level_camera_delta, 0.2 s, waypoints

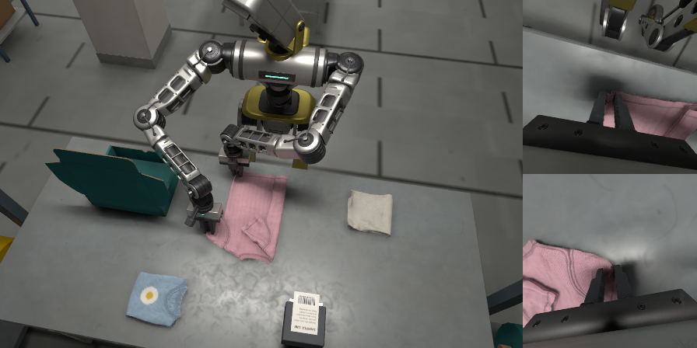R -183 1191 526, 4 96 -27, -98 8 15, 18. L -91 1193 764, 5 99 -9, 99 -7 -16, 16. Base. Camera 1207, 0 84 54, 100 0 0

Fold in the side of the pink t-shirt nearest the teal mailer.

R504505500501500499491 L505503499500500499493 B500500500
